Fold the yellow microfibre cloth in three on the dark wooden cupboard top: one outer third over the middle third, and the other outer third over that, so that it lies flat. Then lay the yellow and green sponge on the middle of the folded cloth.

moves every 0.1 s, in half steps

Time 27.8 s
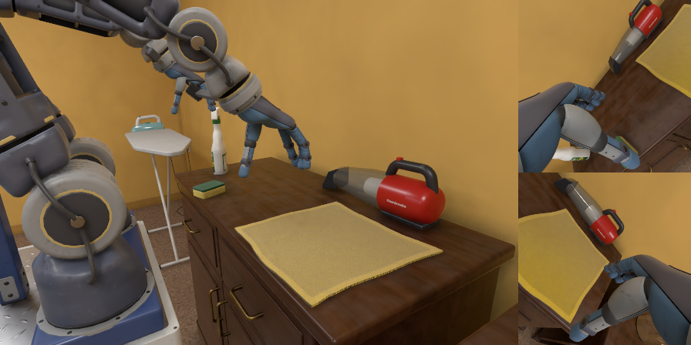C516 R501535369500600500589500546081t513490603i518589604m503590605r489590602e409454333 L455515447500600500411500454081t513510603i518411604m503411605r489410602e364459393

R498498499t500501500i500499500m500499500r500499500 L498498499t500499500i500501500m500501500r500501500
R501496498t500512501i500488501m500488500r500488500 L505500490t500489501i500512501m500512500r500512500
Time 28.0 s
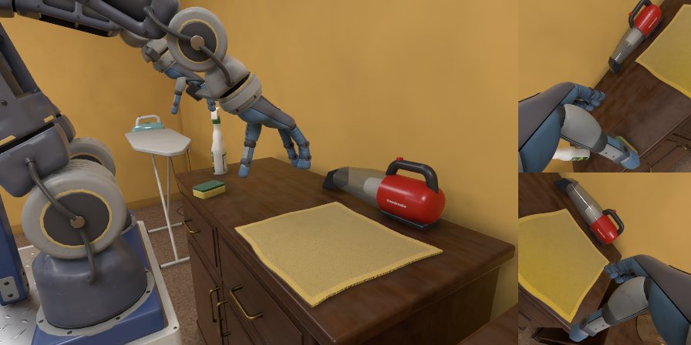C516 R501535369500600500589500546081t513490603i518588605m503589605r489589602e409454333 L455515447500600500411500454081t513510603i518412605m503411605r489411602e364459393

R505494496t500511501i500486501 L520504477i500514501
R511490495501502498500t500514501i500487501m500488500r500489500 L537510462501502498500t500486501i500513501m500512500r500512500
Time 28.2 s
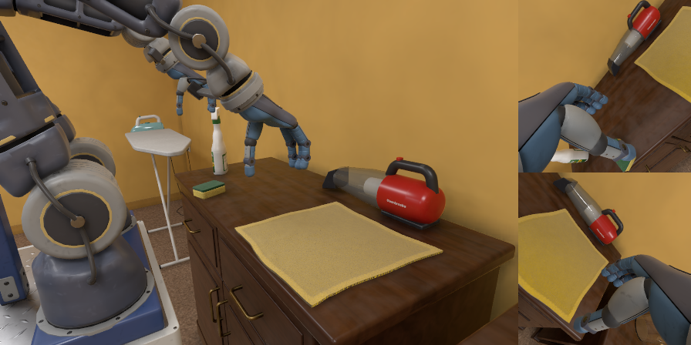C516 R502534368500600500589500546066t513500604i518577605m503579605r489579602e409454333 L458516444500600500411500454066t513501604i518423605m503421605r489420602e365458392

R514486492t500512500i500489500m500488500r500489500 L547514448t500488500i500511500m500512500r500512500
R517484489501502498500t500512500i500489500m500488500r500488500 L555518438501502498500t500488500i500511500m500512500r500512500
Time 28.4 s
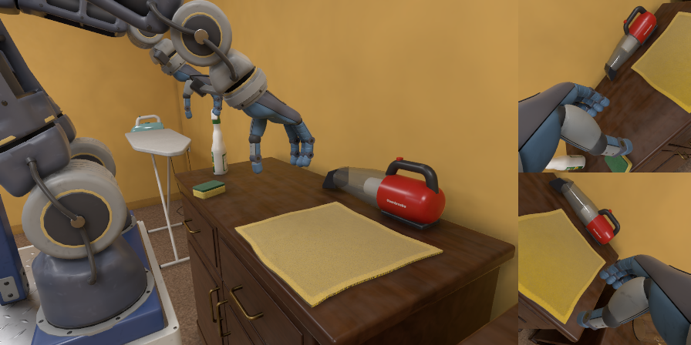C516 R503533368501600500589499545057t513505605i518573606m503575605r490576602e410454333 L462517440501600501411501455057t513496605i518427606m503425605r489425602e367458392

R517484489501502498500t500512500i500490500m500488500r500489500 L560520434t500488500i500510500m500512500r500512500
R518484490501502498500t500511500i500489500m500488500r500488500 L560522434501502496500t500489500i500511500m500512500r500512500
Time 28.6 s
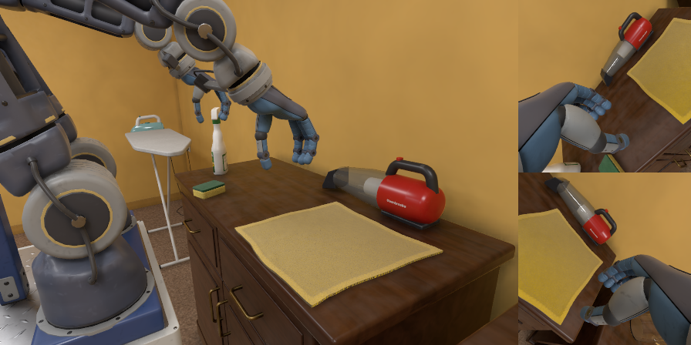C516 R506531367502600501590498544043t513511605i518566606m503567605r490568602e410453333 L469519433501600501411502455043t513489605i518434606m503433605r489433602e371456391

R518486490501500498500t500509500i500494500m500495500r500495500 L558524437t500491500i500506500m500505500r500505500
R518488490501502498500t500503500i500495500m500495500r500495500 L553526440501502498500t500497500i500505500m500505500r500505500
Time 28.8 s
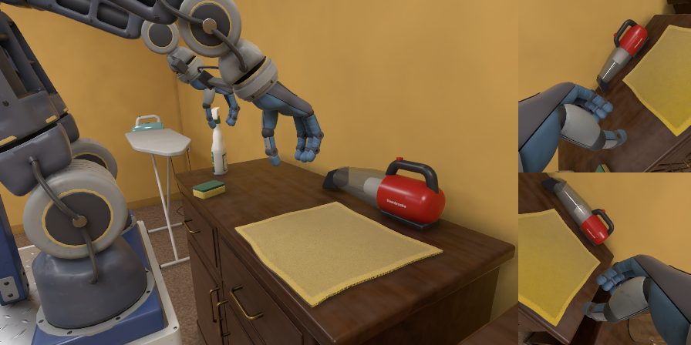C516 R508530366502600501590497544031t513518605i518560606m503561605r490562602e411453333 L475522426503600502410503456031t513483605i518440606m503439605r489439602e375455391

R514490492501502498500m500499500r500497500 L547526448501502498500t500497500
R510492493t500506499i500495499m500496499 L537524458t500494499i500505499m500504499
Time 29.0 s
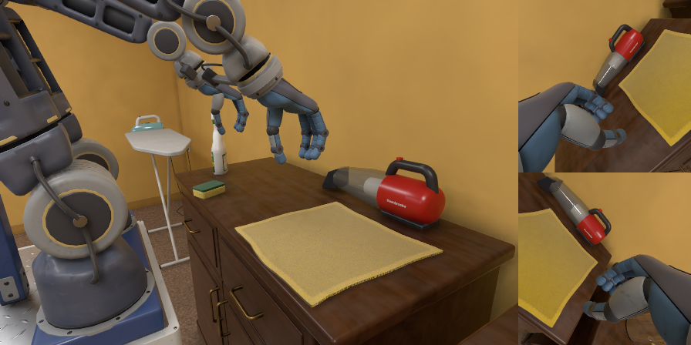C516 R510529365503600502590496543028t513518605i518559606m503560605r490560602e412453333 L482526419503600502410504457028t513481605i518441606m503441605r490440602e380454390

R507494496501500498500t500501500i500499500m500499500 L526520469t500499500i500501500m500501500
R503496497t500501500i500501500m500499500 L515514481i500499500
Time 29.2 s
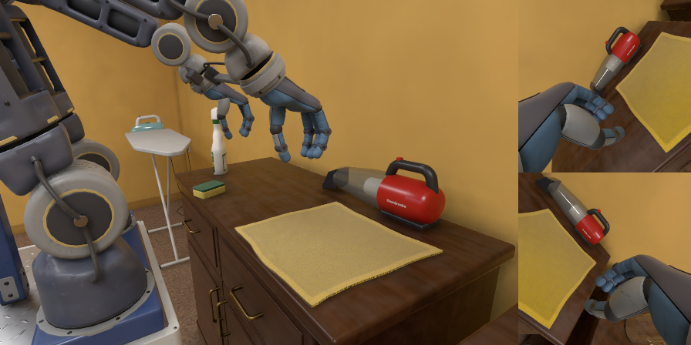C516 R511529364504600502590495543024t513521604i518557605m503559605r490559602e413453333 L484528416503600502410504457024t513479604i518443605m503442605r490441602e384453389

Ri500502500 L506506492499500498500t500502500i500498500
R499498498 L499500498
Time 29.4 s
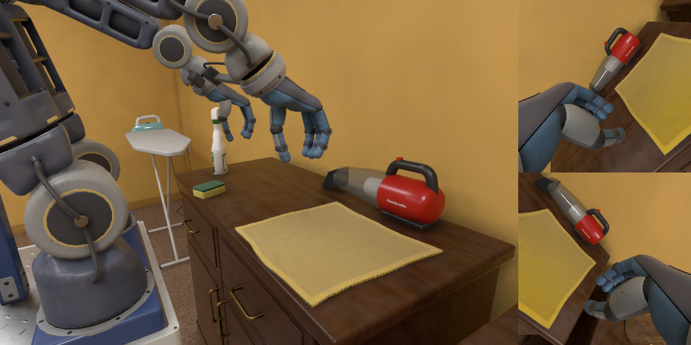C516 R511528364504600502590495543026t512520605i518558605m503559605r490559602e413453333 L485529416504600502410504457026t513480604i518442605m503441605r490441602e385453389

hold
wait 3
R496498499 L496498499
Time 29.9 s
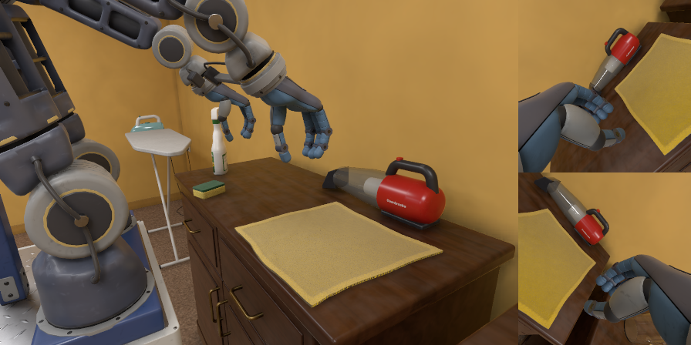C516 R511528364504600502590495543026t512520605i518558605m503559605r490559602e413453333 L485529416504600502410505457026t513480604i518442605m503441605r490441602e385453389

hold
hold
hold
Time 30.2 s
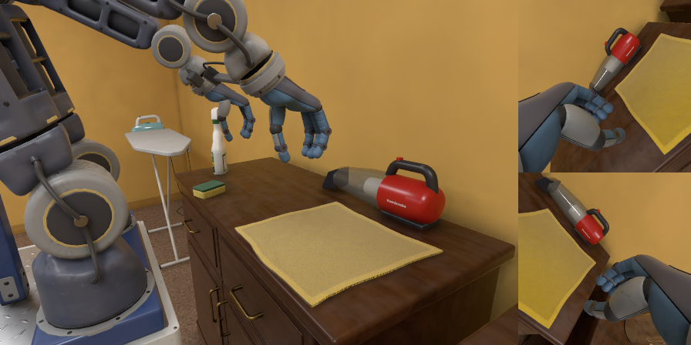C516 R511528364504600502590495543026t512520605i518558605m503559605r490559602e413453333 L484528416504600502410505457026t513480604i518442605m503441605r490441602e384453389

R498502501 L498500501
R498510501e501510502 L498508501e501510502
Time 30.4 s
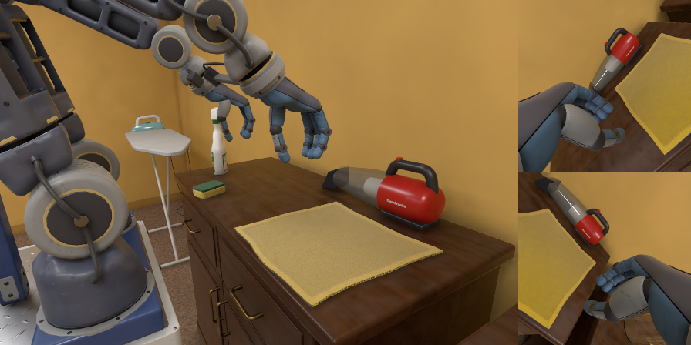C516 R511529364504600502590495543026t512520605i518558605m503559605r490559602e413453333 L484529416504600502410505457026t513480604i518442605m503441605r490441602e384453389

R498520501e499524502 L498520501e500524500
R498530499e498536501 L499532498e500536500
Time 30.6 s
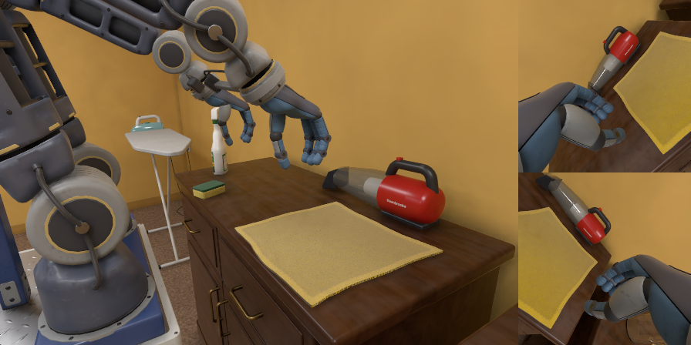C516 R511532364504600502590495543026t512520605i518558605m503559605r490559602e413455333 L484532416504600502410505457026t513480604i518442605m503441605r490441602e384455389

R499538498e500540500 L499540498e500540500
R499548498e504542501 L498548499e504542501
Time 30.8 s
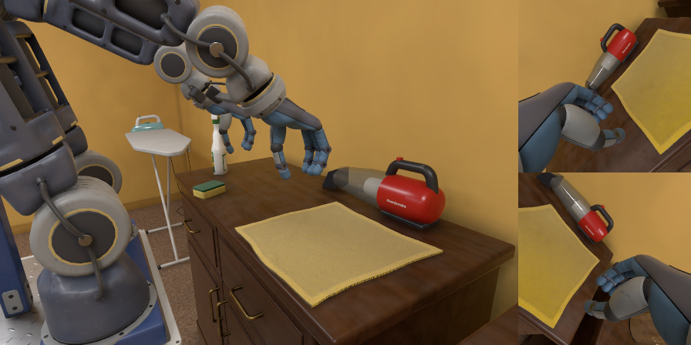C516 R511537364504600502590495543026t512520605i518558605m503559605r490559602e413459333 L485537416504600502410505457026t513480604i518442605m503441605r490441602e384460389

R498552501e506542500 L498550501e504542501
R498546501e502542499 L498546501e502542499
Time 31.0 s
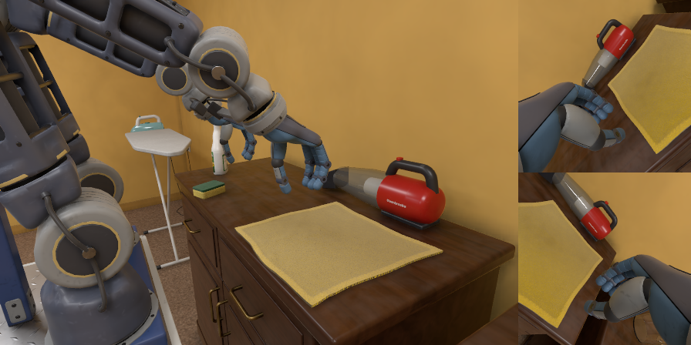C516 R511542364504600502590495543026t512520605i518558605m503559605r490559602e413464333 L485542416504600502410505457026t513480604i518442605m503441605r490441602e385464389

R498540501e500542500 L498542501e500542500
R498540499e500542500 L498540499e500542500
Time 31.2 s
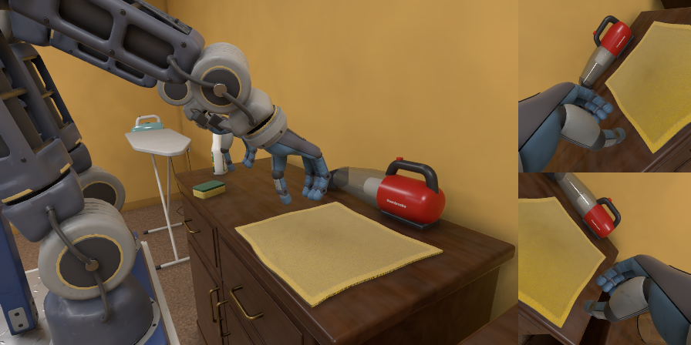C516 R511547364504600502590495543026t512520605i518558605m503559605r490559602e414468333 L485547416504600502410505457026t513480604i518442605m503441605r490441602e385469389

R498542499e500542500 L498540499e500542500
R498542499e500542500 L498542499e500542500
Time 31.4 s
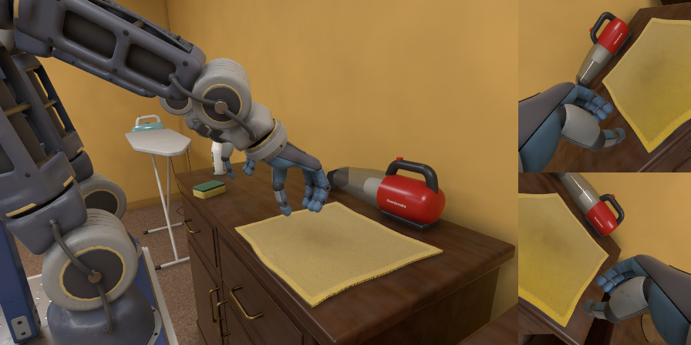C516 R511550364504600502590495543026t512520605i518558605m503559605r490559602e414473333 L484550416504600502410505457026t513480604i518442605m503441605r490441602e385473389

R498538501e500542500 L500540500e500542500
R500540500e500542500 L500540500e500542500
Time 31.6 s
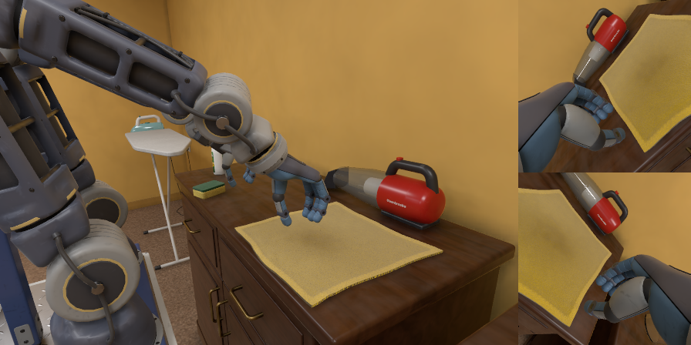C516 R511555364504600502590495543026t512520605i518558605m503559605r490559602e413477333 L485555416504600502410505457026t513480604i518442605m503441605r490441602e385478389

R500542500e500542500 L498540501e500542500
R498542499e500542500 L498542499e500542500
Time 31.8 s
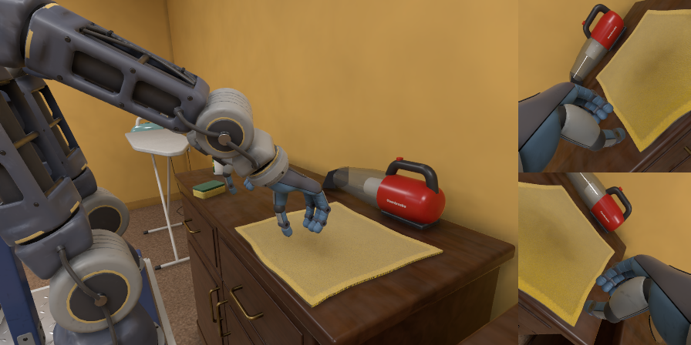C516 R511561364504600502590495543026t512520605i518558605m503559605r490559602e414482333 L485560416504600502410505457026t513480604i518442605m503441605r490441602e385482389

R498536499e498542501 L498538499e498542501
R498538499e498542501 L498538501e500542500
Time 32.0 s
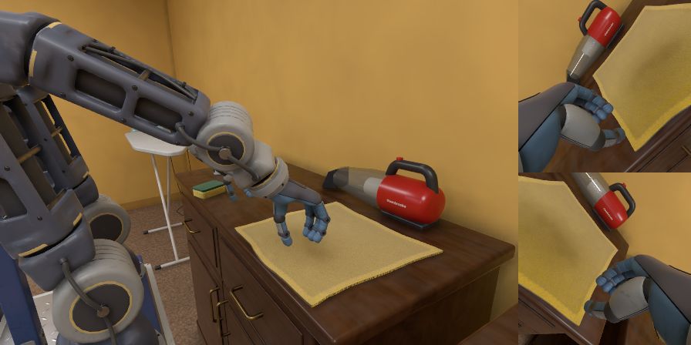C516 R511564364504600502590495543026t512520605i518558605m503559605r490559602e413486333 L484564416504600502410505457026t513480604i518442605m503441605r490441602e385487389

R498538501e500542500 L498538501e500542500
R498540501e500542500 L499538498e500542500
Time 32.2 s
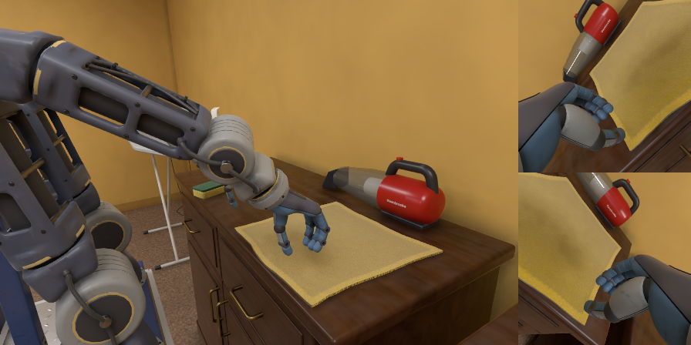C516 R511568364504600502590495543026t512520605i518558605m503559605r490559602e413491333 L484568416504600502410505457026t513480604i518442605m503441605r490441602e385491389

R498540501e500542500 L499540498e500542500
R499542498e500542500 L498542499e500542500
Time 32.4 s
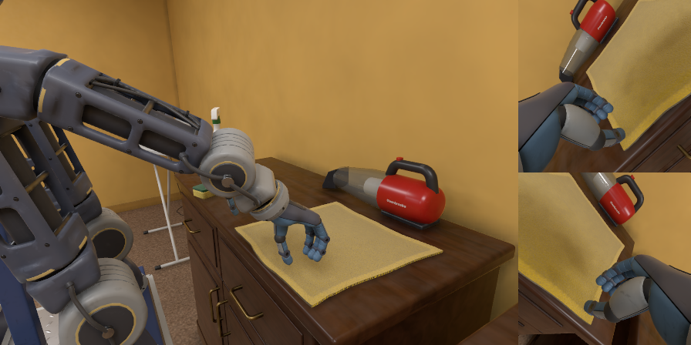C516 R511573364504600502590495543026t512520605i518558605m503559605r490559602e413495333 L485572416504600502410505457026t513480604i518442605m503441605r490441602e385496389

R499538498e498542501 L498538501e498542501
R498530501e494544500 L498528501e496544499
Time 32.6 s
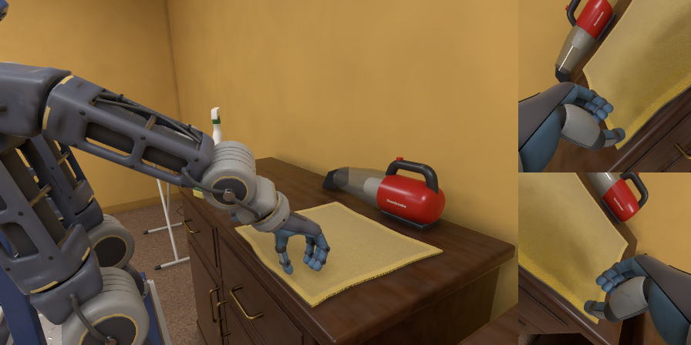C516 R511577364504600502590495543026t512520605i518558605m503559605r490559602e413500333 L485577416504600502410505457026t513480604i518442605m503441605r490441602e385500389

R498518501e494532500 L498518501e496532499
Re498514501 L498508499e498514501
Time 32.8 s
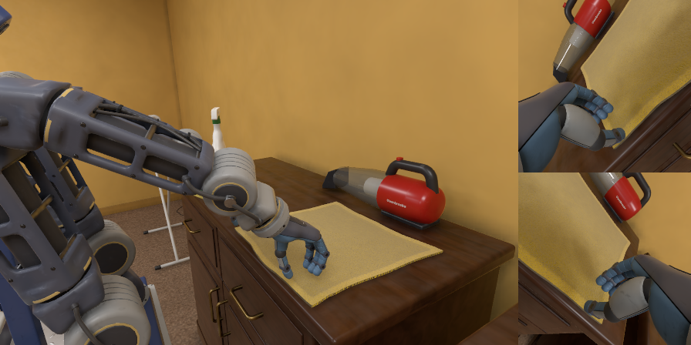C516 R511579364504600502590495543026t512520605i518558605m503559605r490559602e413504333 L484579416504600502410504457026t513480604i518442605m503441605r490441602e384504389

Le500502500
hold
hold
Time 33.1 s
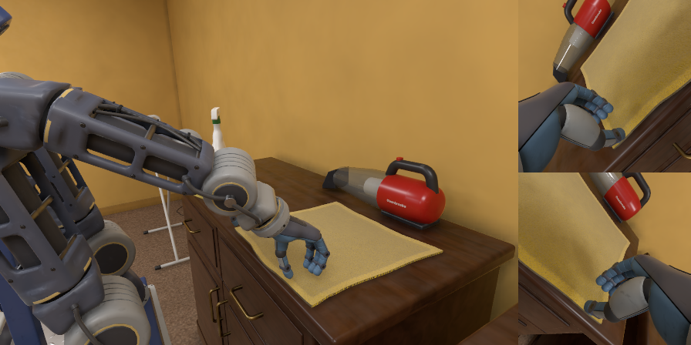C516 R511579364504600502590495543026t512520605i518558605m503559605r490559602e413504333 L484579416504600502410505457026t513480604i518442605m503441605r490441602e384505389

R498520499 L499506498
R498538499 L499514498
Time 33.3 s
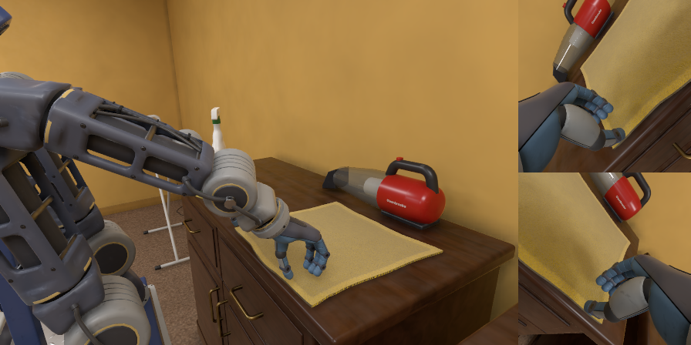C516 R511581364504600502590495543026t512520605i518558605m503559605r490559602e413504333 L484580416504600502410505457026t513480604i518442605m503441605r490441602e384505389

R498538499 L499524498
R498528499 L498532499
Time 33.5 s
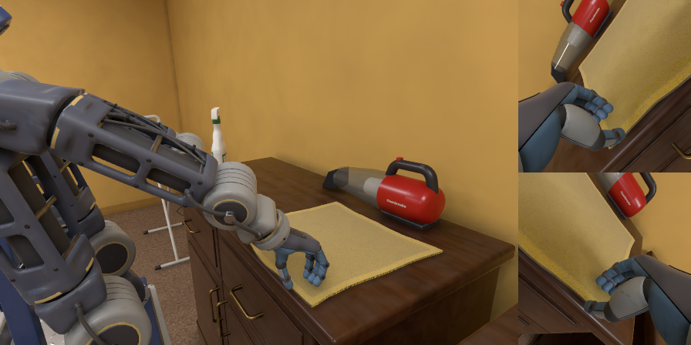C516 R511585364504600502590495543026t512520605i518558605m503559605r490559602e415504333 L485582416504600502410505457026t513480604i518442605m503441605r490441602e385504389

L498530499
R498504501500498500500 L498522499
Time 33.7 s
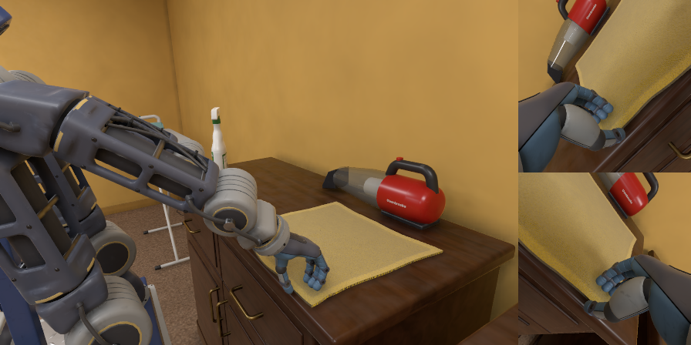C516 R510587364504600502590495543026t512520605i518558605m503559605r490559602e416504333 L484586416504600502410505457026t513480604i518442605m503441605r490441602e387504389

hold
hold
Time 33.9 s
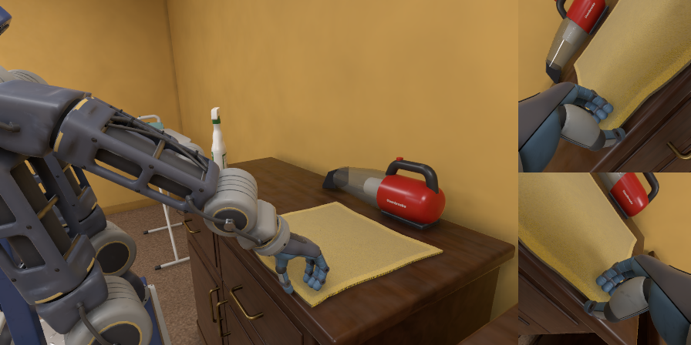C516 R511587364504600502590495544026t512520605i518558605m503558605r490559602e416504332 L485587416504600502410505457026t513480604i518442605m503442605r490441602e388504389

Rt500506500i500496500m500495500r500494500 Lt500495500i500504500m500505500r500505500
hold
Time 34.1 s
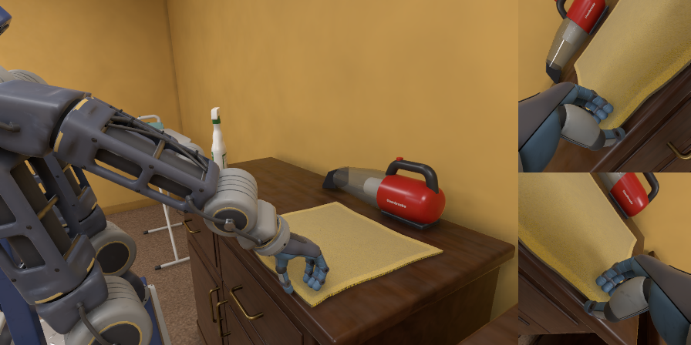C516 R511587364504600502590495544024t512521605i518557605m503557605r490557603e416504332 L485587416505600502410505457023t513478604i518443605m503443605r489443602e388504389

Ri500496500r500494500 Li500504500r500505500
Rt500506500i500495500m500495500r500494500 Lt500496500i500505500m500505500r500506500
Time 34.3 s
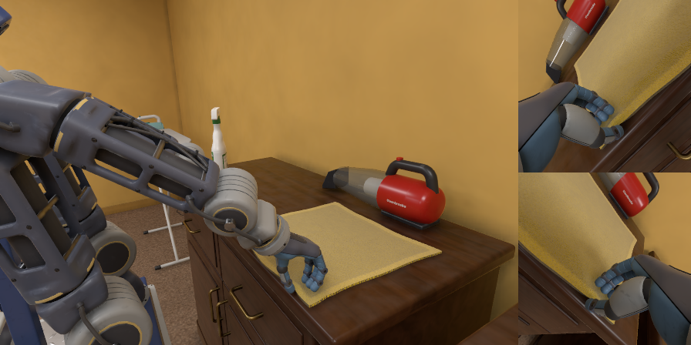C516 R511587364504600502590495544018t512523605i518555605m503554605r490553602e416504332 L485587416505600502410505457018t513476604i518445605m503446605r490446602e388504389

Rt500506499i500495500r500494500 Lt500497500r500505500
Rt500506499i500495500m500496500r500494500 Lt500496500i500505500m500504500r500506500
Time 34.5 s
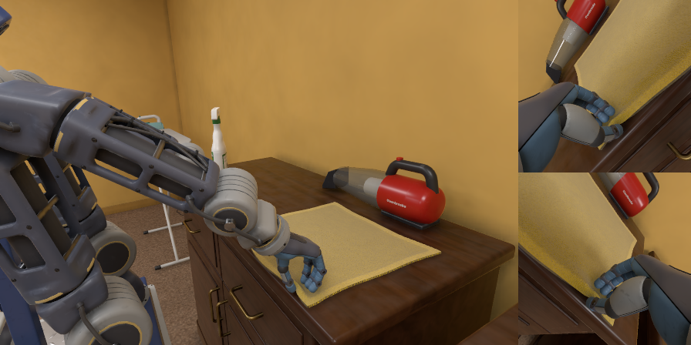C516 R511587364504600502590495544013t512527605i518552605m503552605r489549603e416504332 L485587416505600502410505457013t513474604i518448605m503448605r489449602e388504389

Rt500506500i500495500m500495500r500494500 L498504499t500496500i500505500m500504500r500506500
Rt500504500i500495500r500494500 Lt500496500i500505500m500504500r500506500
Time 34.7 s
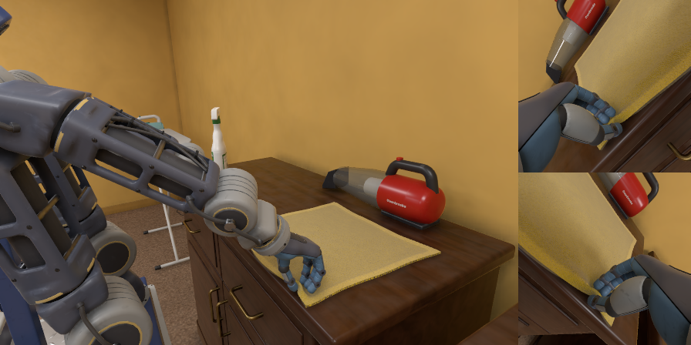C516 R511587364505600502590495544009t513529604i518551606m503550605r489547603e417504332 L485587416505600502410505457010t513472604i518449605m503449605r489452602e388504389

R496504499t500504500i500494500m500496500r500494499 Lt500496500i500505500m500504500r500506500
Rt500505500i500494500m500496501r500494499 Lt500496500i500506500m500504500r500506500
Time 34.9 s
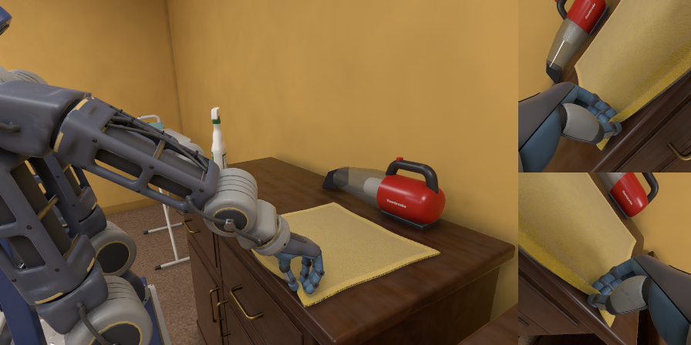C516 R511587364505600503590495544004t513531605i518548606m503548605r489542602e416504332 L485587416505600502410505457005t513470605i518452606m503452605r489456603e388504389

Rt500505500i500493499m500496500r500495500 Lt500496500i500506500m500504501r500506500
Rt500506500i500497499m500495500 Lt500495500i500507499m500504500r500505499
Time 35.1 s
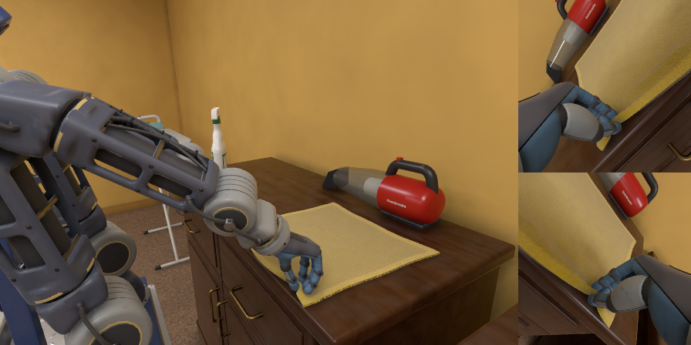C516 R511587364505600503590494544003t513531606i518546606m503546606r489540602e416504332 L485587416505600502410505457003t513469605i518454607m504454606r489460603e388504389

Rt500508499m500499499r500498500 Lt500494500i500502499m500505500
Rt501513495i499491497m500496498 Lt500492500i500501499m500504500
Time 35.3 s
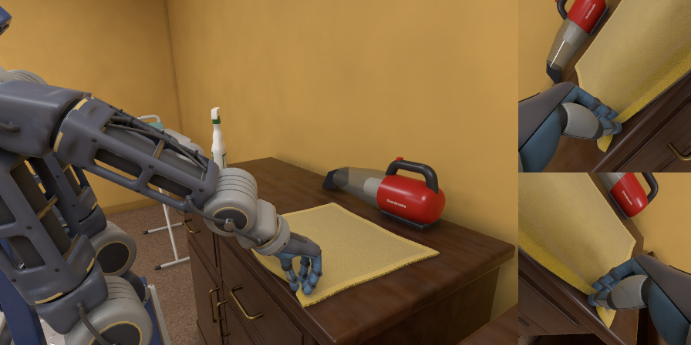C516 R511587364505600503590494544002t512532606i518547606m503546606r489539603e416504332 L485587416505600502410505457002t513469606i518455606m503455606r489461602e388504389

Rt503530485i498480492m501491495 Lt501488496i499509497m500503499
Rt506541473i497471486m501486493 Lt503470486i498520491m501509496
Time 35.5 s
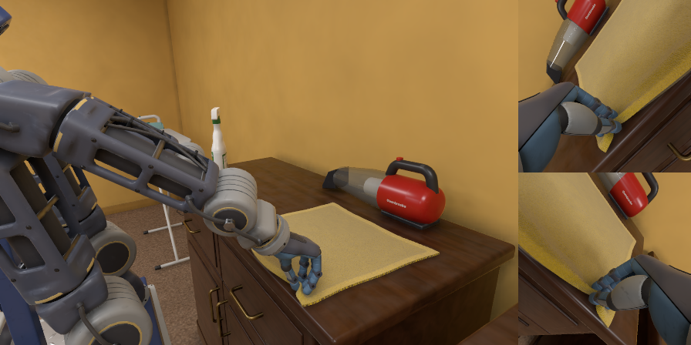C516 R511587364505600503590495544000t512534605i518546606m504545605r489538602e416504332 L485586416505600502410505457001t513469606i518455606m503455606r489462602e388504389

Rt507543469i497470483m501486492 Lt506457472i496529484m501514492
Lt507454468i496531482m501515492
